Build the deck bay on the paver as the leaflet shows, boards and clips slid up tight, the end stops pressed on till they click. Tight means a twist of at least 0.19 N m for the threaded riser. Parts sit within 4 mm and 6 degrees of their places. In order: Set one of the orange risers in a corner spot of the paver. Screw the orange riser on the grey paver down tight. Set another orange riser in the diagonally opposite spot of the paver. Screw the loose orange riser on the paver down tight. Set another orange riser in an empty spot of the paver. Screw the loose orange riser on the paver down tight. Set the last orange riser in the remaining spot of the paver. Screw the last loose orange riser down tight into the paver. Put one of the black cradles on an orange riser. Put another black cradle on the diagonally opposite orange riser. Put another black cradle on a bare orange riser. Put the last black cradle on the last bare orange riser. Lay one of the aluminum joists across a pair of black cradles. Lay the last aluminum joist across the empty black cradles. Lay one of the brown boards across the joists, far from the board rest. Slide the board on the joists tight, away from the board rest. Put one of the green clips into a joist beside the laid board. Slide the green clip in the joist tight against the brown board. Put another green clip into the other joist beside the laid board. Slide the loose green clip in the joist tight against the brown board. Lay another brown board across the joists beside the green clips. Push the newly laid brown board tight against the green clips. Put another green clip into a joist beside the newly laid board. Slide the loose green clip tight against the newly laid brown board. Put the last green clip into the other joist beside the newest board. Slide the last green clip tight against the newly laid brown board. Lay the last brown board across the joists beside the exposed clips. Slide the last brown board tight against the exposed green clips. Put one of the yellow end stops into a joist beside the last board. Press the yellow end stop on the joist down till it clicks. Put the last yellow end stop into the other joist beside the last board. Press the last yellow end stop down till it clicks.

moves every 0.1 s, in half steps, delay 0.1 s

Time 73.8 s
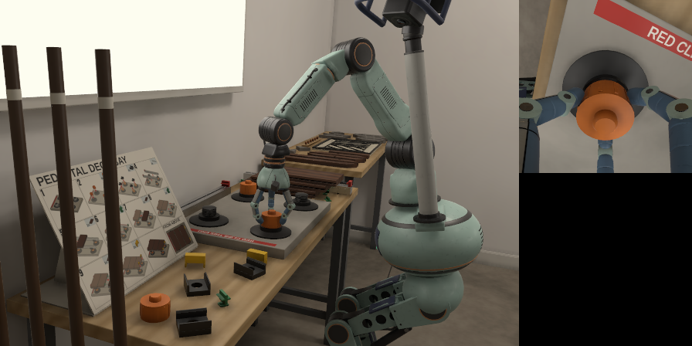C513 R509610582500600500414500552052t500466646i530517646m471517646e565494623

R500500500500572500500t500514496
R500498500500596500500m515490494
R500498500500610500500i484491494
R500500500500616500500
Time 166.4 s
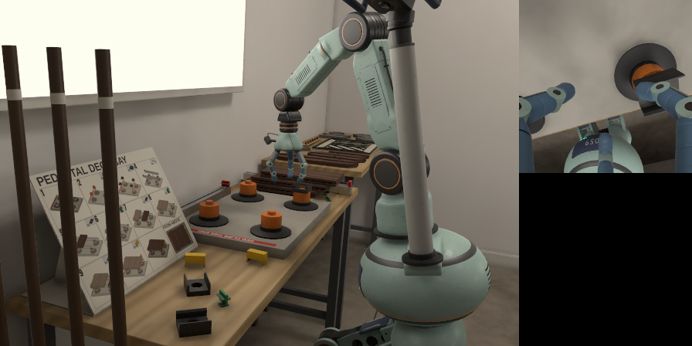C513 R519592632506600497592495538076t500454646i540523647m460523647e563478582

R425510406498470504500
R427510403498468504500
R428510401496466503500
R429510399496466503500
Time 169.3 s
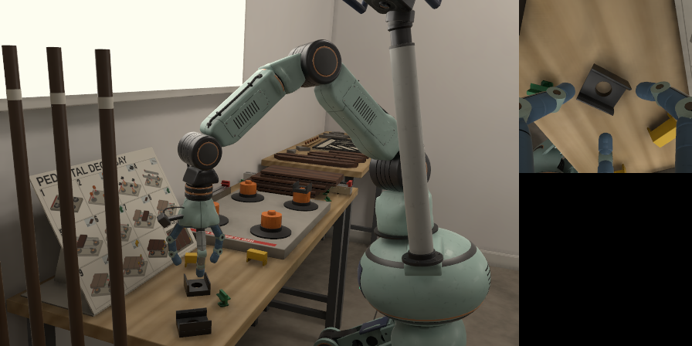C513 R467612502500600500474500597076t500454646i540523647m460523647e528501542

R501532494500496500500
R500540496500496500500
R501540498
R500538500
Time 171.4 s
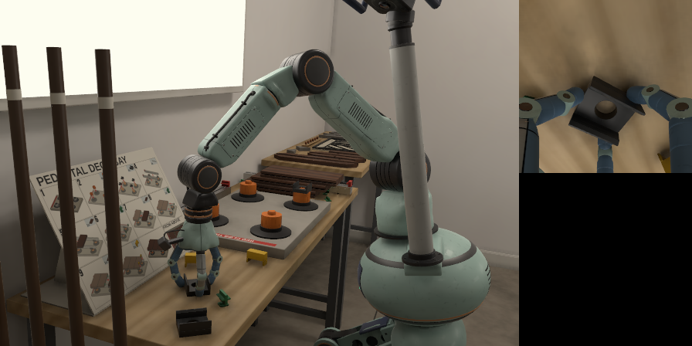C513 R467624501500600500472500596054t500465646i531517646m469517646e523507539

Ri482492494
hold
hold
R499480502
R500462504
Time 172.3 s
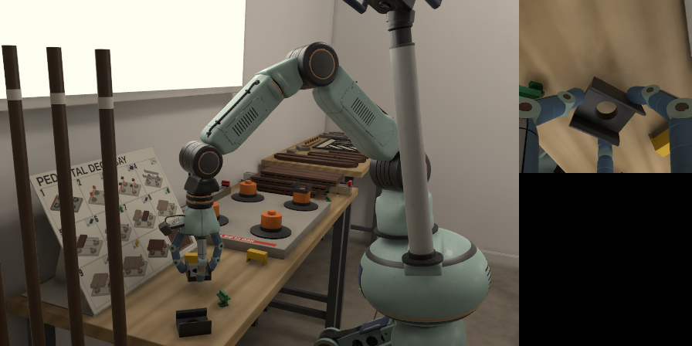C513 R467615506500600500475500597054t500466646i531517646m469517646e527500545

R495470586500516500500
R496468602500520500500t500510497i482492494m518492494
R496468611500522500500
R497468614500522500500
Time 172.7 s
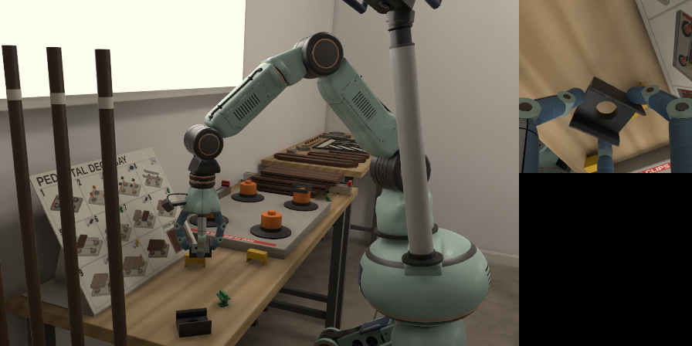C513 R466608526499600499488500599054t500466646i531517646m469518646e532494556

R497468614500522500500
R497470614500522500500
R495470613501524498500
R495470613503522499500
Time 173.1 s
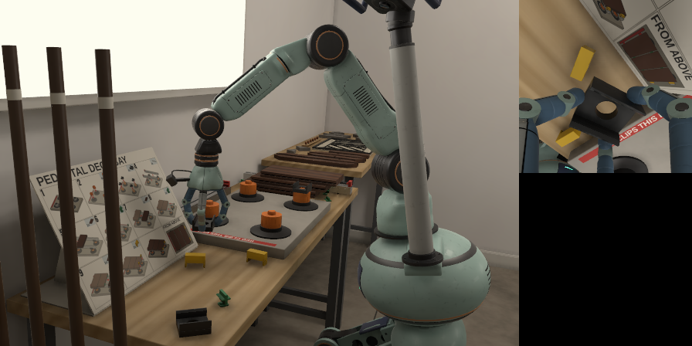C513 R465602552499600499506501600054t500466646i531517646m469518646e537490566

R495470613502522501500
R495470613500522500500
R496472611500522500500i482493494m518493494
R497476605502520501500
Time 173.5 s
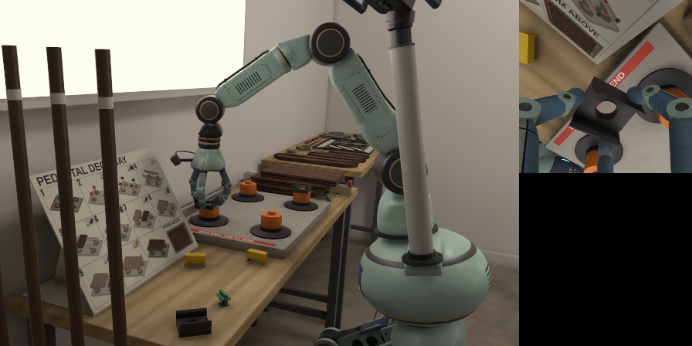C513 R464595577499600498523502597054t500466646i531517646m469518646e540488574

R497482587503518499500
R498490569501514498500
R498500555500510500500
R497506544502508501500
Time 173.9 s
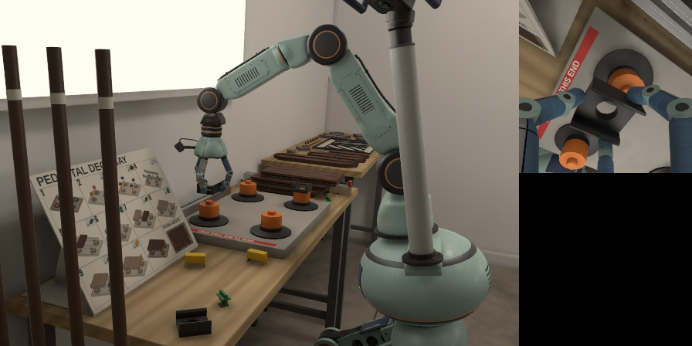C513 R463592595499600498535502594054t500466646i531517646m469518646e539489579

R498516526502506501500
R499524511
R501518503
R500506500
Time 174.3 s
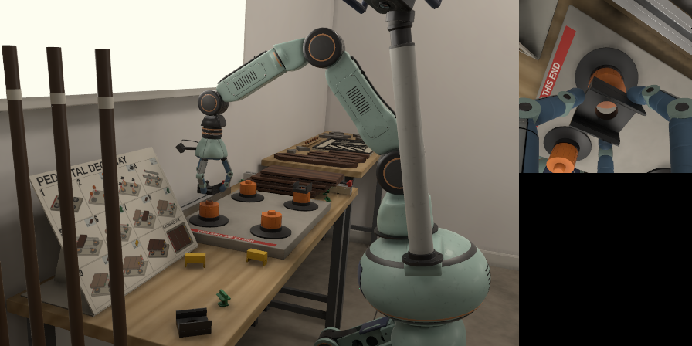C513 R463596600499600499538501592054t500466646i531517646m469518646e538491580

hold
hold
R500512500i481493494m519494494
R500522500
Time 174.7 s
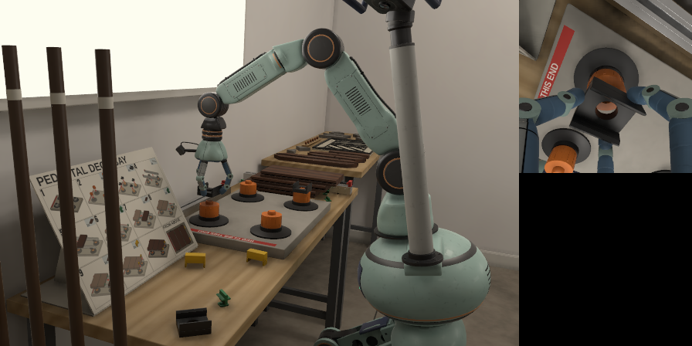C513 R463597600499600499538501593054t500466646i531517646m469518646e537491581

R501524498
R501522498
R500520500
R500518500
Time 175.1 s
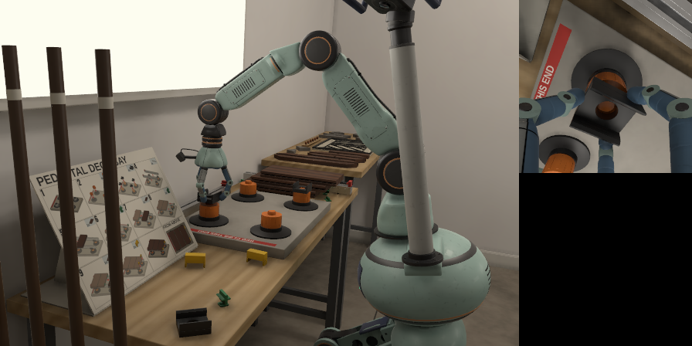C513 R463602600499600499538501593054t500466646i531517646m470518646e535493581

R500512500
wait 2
Rt500507498i486495496m514495496
Rt500502499i495498499m505498499
Rt500499500i501500500m499500500
Rt500497500i502501500m497502500
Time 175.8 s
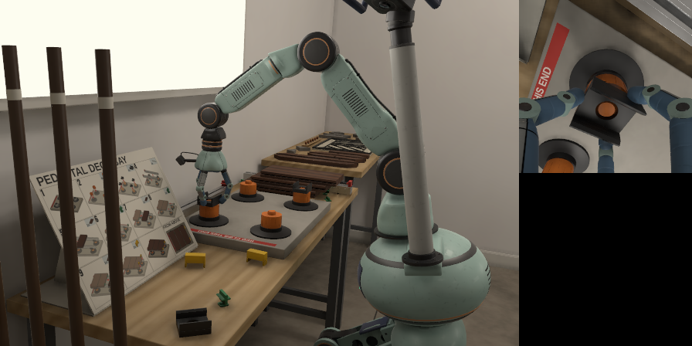C513 R463603600499600499538501593056t500465646i532518647m469519646e535493581

Rt500495500i504503500m496503500
Rt500489500i508506500m492505500
Rt500491501i507505500
Ri504503500m495502500
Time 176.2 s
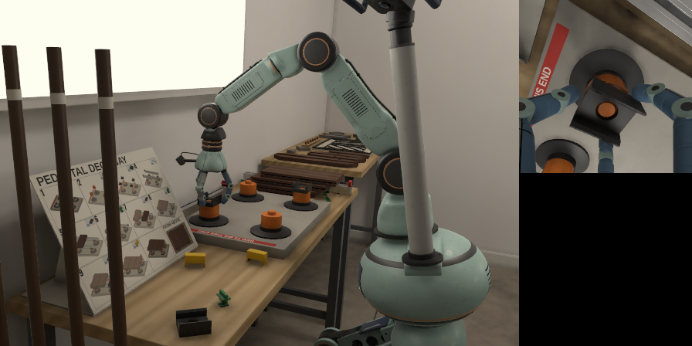C513 R463603600499600499538501593073t500456646i539522647m462523646e535493581

hold
hold
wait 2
R500478500
R498458499500498500500
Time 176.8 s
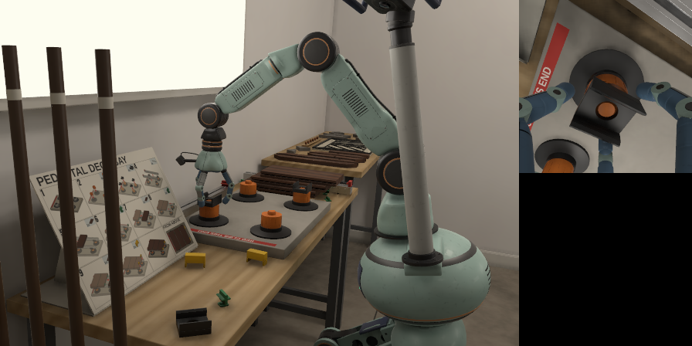C513 R463602600499600499538501593076t500454647i540523647m460523646e535493581

R500452491500494500500
R501456480500490500500
R502464462500484500500
R502476445500474500500
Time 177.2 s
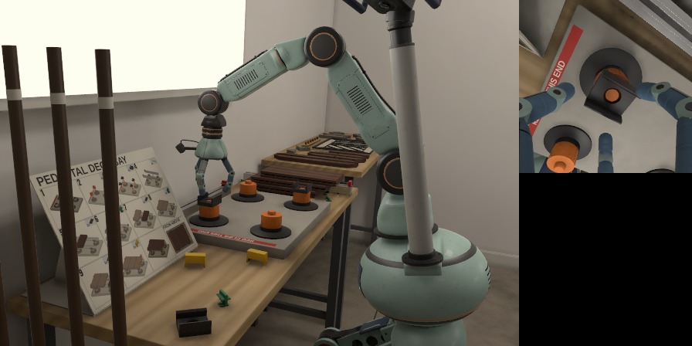C513 R463592595498600499531501595076t500454647i540523647m460523646e540489578

R503482422501462498500
R503486404501454498500
R504490389500448500500
R505492383500444500500
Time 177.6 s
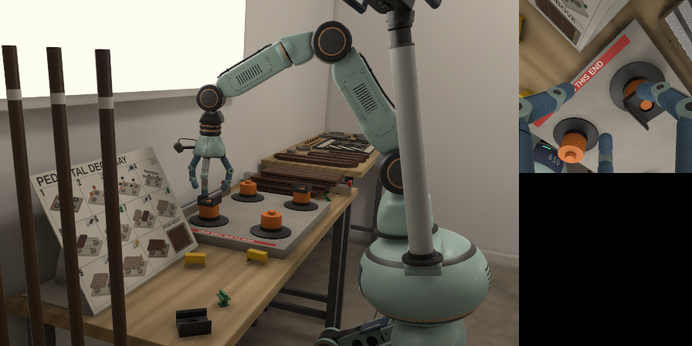C513 R464589575499600500498500600076t500454647i540523647m460523646e542487572

R504494380500442500500
R504496380498442499500
R505496383498444499500
R504494380500442500500
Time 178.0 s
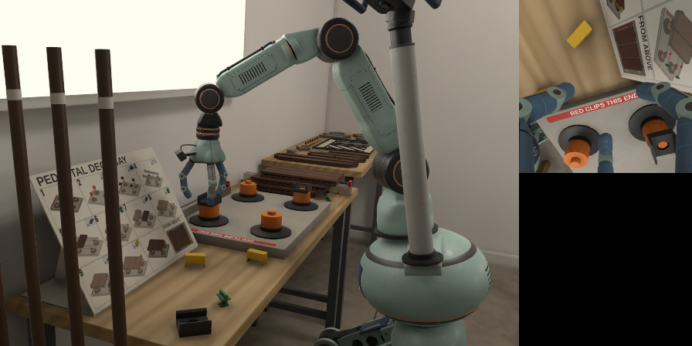C513 R465588549500600500455500589076t500454647i540523647m460523646e542486565

R504494380500442500500
R503494382497444501500
R503496382497444501500
R504496380498444499500
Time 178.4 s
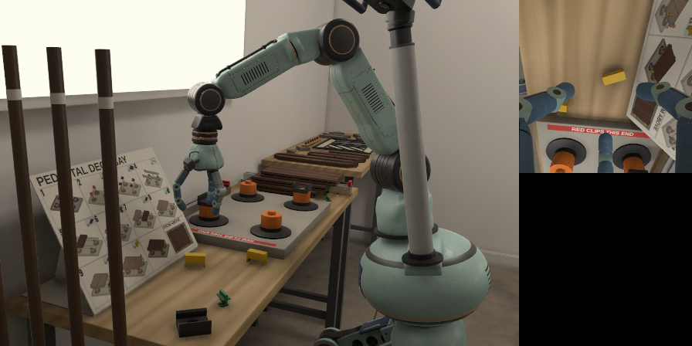C513 R466586522499600500421499561076t500454647i540523647m460523646e539489555

R503496382500444500500
R505494383500444500500
R505494383498444499500
R503496382498444499500
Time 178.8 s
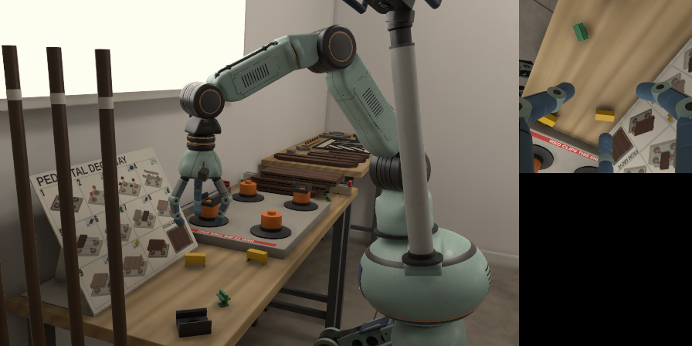C513 R467585496500600500403500522076t500454647i540523647m460523646e535494543

R503496382500444500500
R503498386499446502500
R505502405497454501500
R503504425498462499500
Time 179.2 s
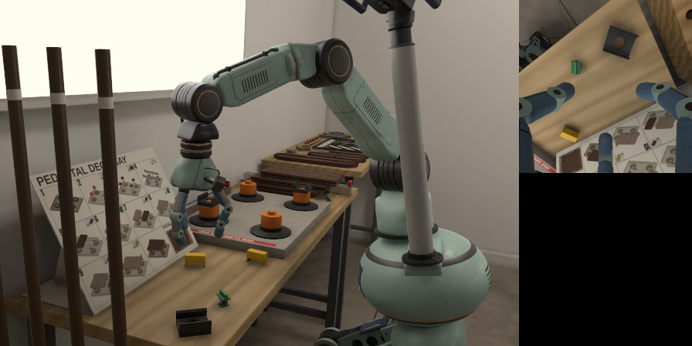C513 R468585472500600500402500483076t500454647i540523647m460523646e532503529

R501510442500472500500
R501516455500480500500
R501524473498488499500
R499528488497494501500
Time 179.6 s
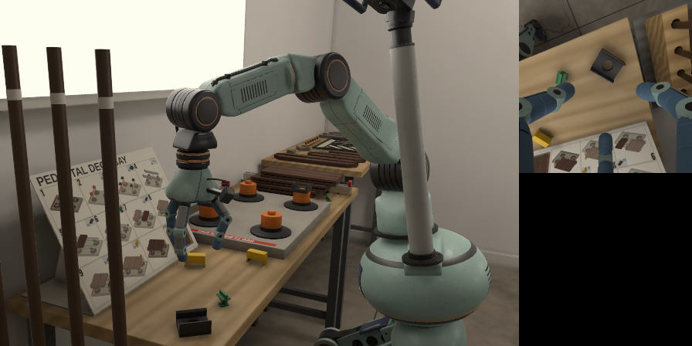C513 R469588462501600500406501466076t500454647i540523647m460523646e530510521

R499518497
R500506500
hold
hold
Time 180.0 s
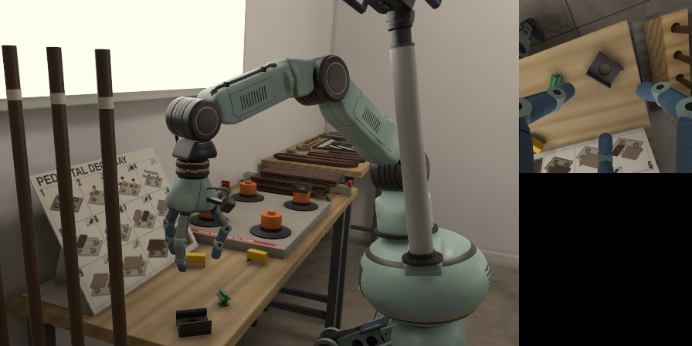C513 R469591461500600500406500466076t500454647i540523647m460523646e529510521

R500528500499502497500
R501558498498504495500
R501582498498504495500
R503584499496506495500
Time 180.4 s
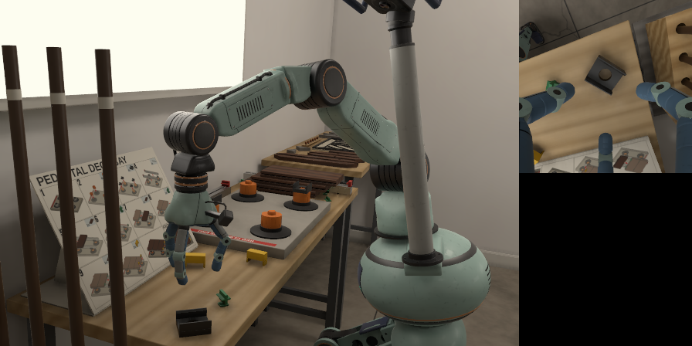C513 R469602461503600499405502468076t500454647i540523647m460523646e527514520

R503574499496506495500
R503560499497504496500
R501552498499502497500
R501548498
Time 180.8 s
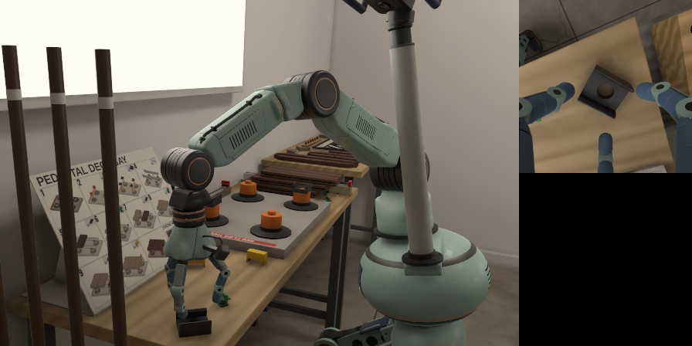C513 R469616461506600497405505471076t500454647i540523647m460523646e524520519

R503546499
R503540499
R503524499
hold
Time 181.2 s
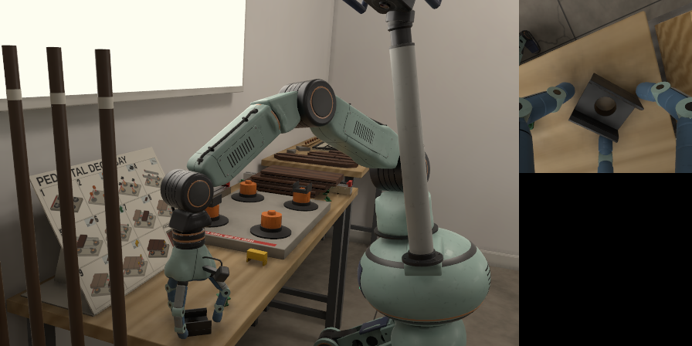C513 R470624461506600497405505471076t500454647i540523647m460523646e522523517

R500502500
hold
Rt500505500i496497500m504498501
hold
Rt500505500i496497500
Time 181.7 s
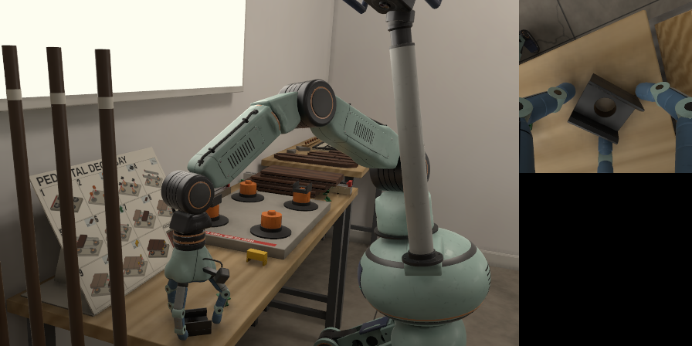C513 R470624461505600497404504471072t500457647i538521647m461522646e522523517

Rt500505500i495498500m504498500
Rt500505500i495498500m505498500
Rt500505500i495498500
Rt500505500i496497500m504498500
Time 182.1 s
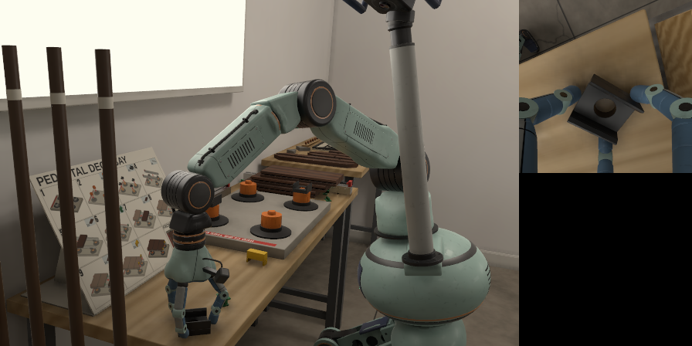C513 R470624461505600497404504471063t500463647i533519647m463521647e522523517

Rt500505500i496497500m504497500
Rt500505500i496497500m504497500
Rt500501500i499500500
Rt500503499i495497499m504498500
Rt500508497i489494496m511494497
Rt500513495i482490493m517490495
Rt500513496m518490495
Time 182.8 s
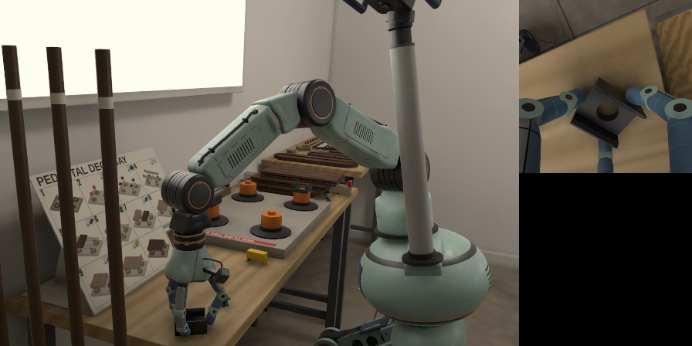C513 R470624461506600497405504471053t500468646i529516646m466519646e522523517

hold
Rm517492496
Ri483491494
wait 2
R499480502
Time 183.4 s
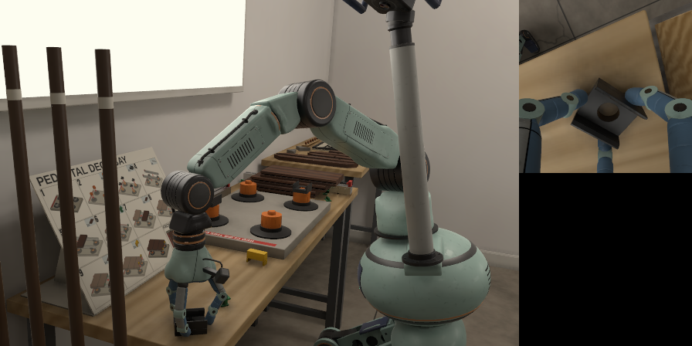C513 R470624461506600497405505471052t500469646i529516646m467519646e522523517

R501460507500498500500
R504454522500492500500
R511460540500488500500
R517462559500482500500
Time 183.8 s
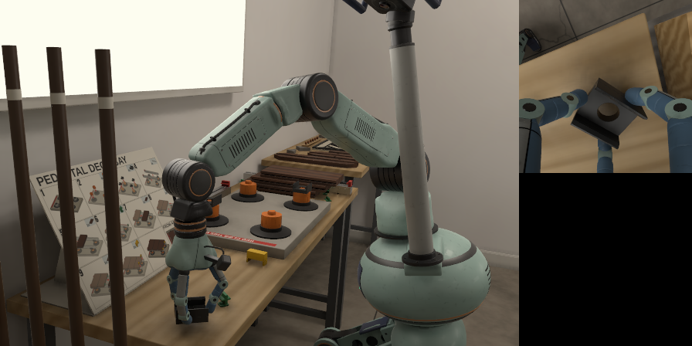C513 R471617464506600497406504467052t500469646i529516646m467519646e525516522

R523462573500476500500m517493495
R528458592503468499500
R532458607503464499500
R535458613503462499500
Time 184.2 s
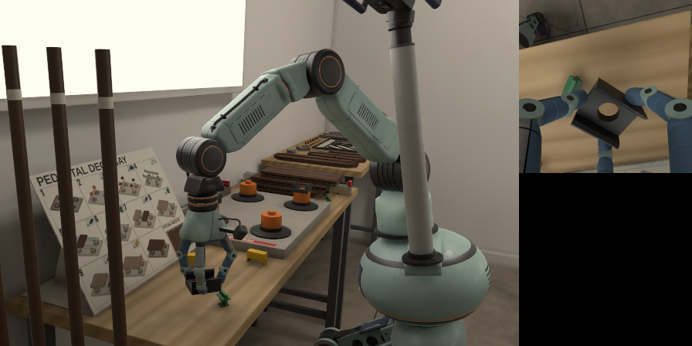C513 R476608482506600499414504448052t500469646i529516646m467519646e531501535

R535458613503462499500
R536458616503462499500
R536458616503462499500
R535458613504462497500
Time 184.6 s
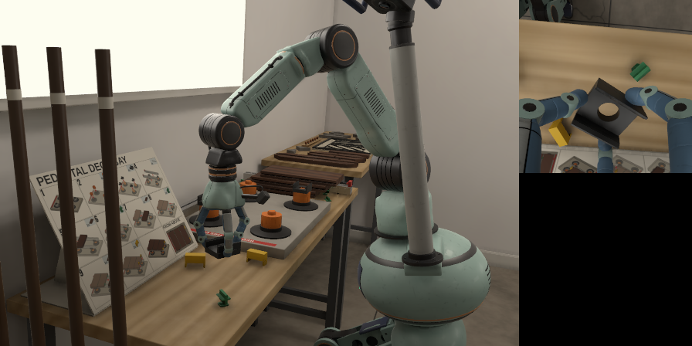C513 R484599507506600501432504426052t500469646i529516646m467519646e542488551

R535458613504460497500m518494495
R533460613504462497500
R531462604504466497500
R524472578503474499500
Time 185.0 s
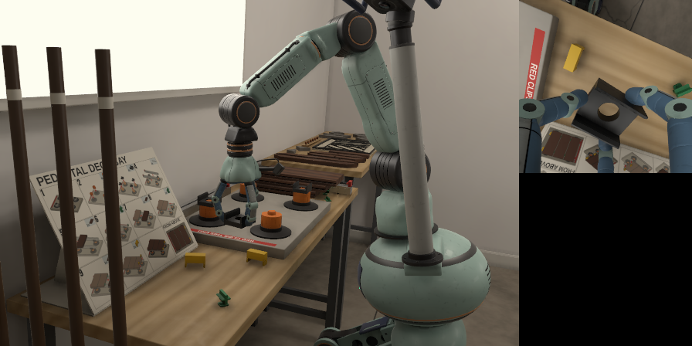C513 R491590532506600504456506410052t500470646i529516646m467520646e555480563

R517480554503482499500
R508490527503490499500t500510497i481492493m517493495
hold
hold
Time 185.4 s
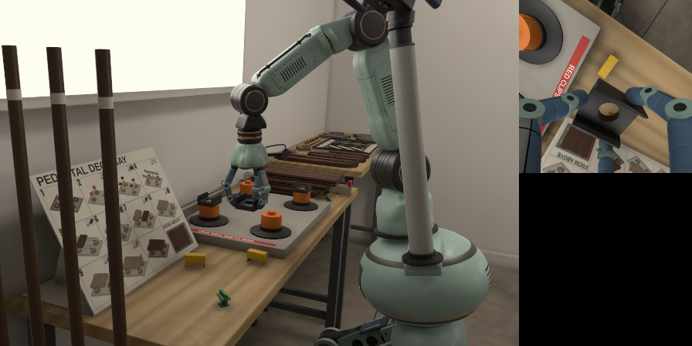C513 R494586542506600505467507406052t500470646i529516646m467520646e560478566

hold
R500500500501500498500
B500497500
B500492500
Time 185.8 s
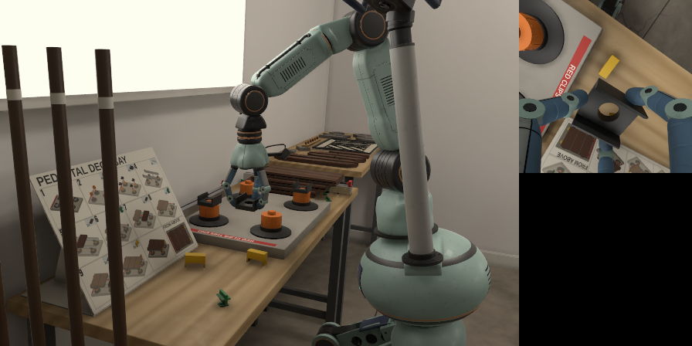C513 R494586542507600506467508406052t500470646i529517646m467520646e559478566

B500486500
R501498503 B499480500
B499474500
B499471500
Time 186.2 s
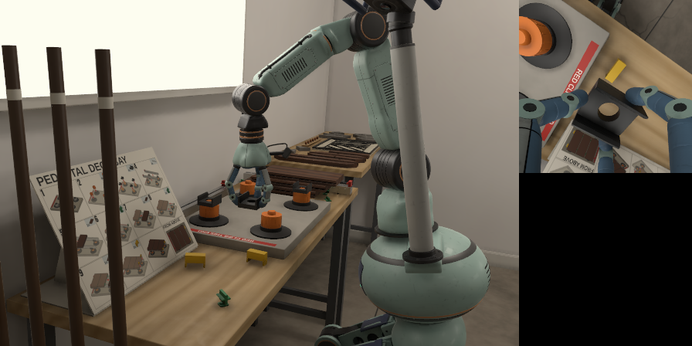C513 R497586548507600506467508406052t500470646i529517646m467520646e562478574

B499468500
B499466500
B499465500
B499465500
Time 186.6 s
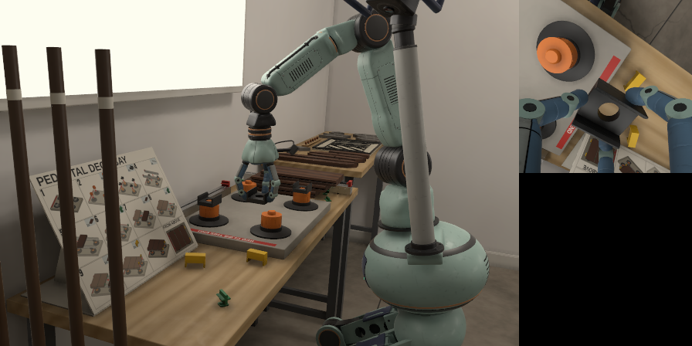C513 R502586562507600506467508406052t500470646i529517646m467520646e568478587

Ri481493494 B499467500
B499469500
B499473501
B499477501
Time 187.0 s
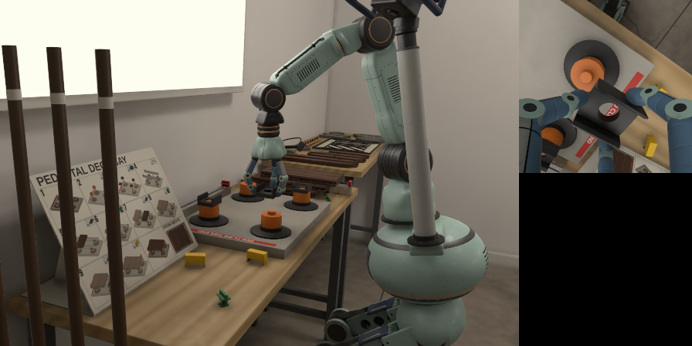C513 R508586575507600506467508406052t500470646i529517646m467520646e573478600

B500482500
B500487500
B500493500
hold
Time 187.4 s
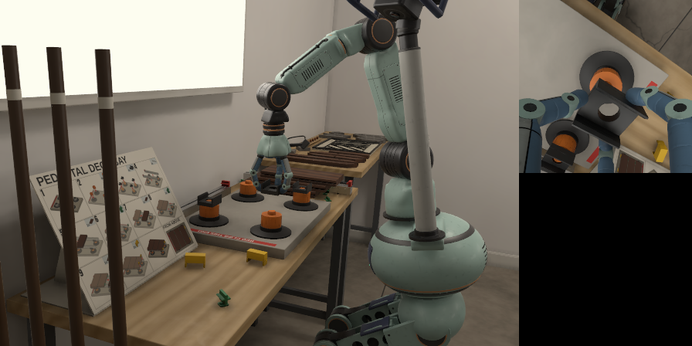C513 R510586582507600506467508406052t500470646i529517646m467520646e575478606

hold
hold
hold
hold
